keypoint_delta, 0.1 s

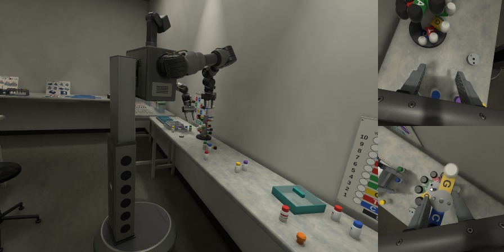R 176 189 1502, 14 91 38, 94 0 -33, 41. L 43 331 1637, 26 84 -47, -88 1 -47, 58. Base. Camera 467, 2 24 97, 100 -9 0

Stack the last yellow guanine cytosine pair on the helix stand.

R497501511505499498494499502 L500500500500500500500500500
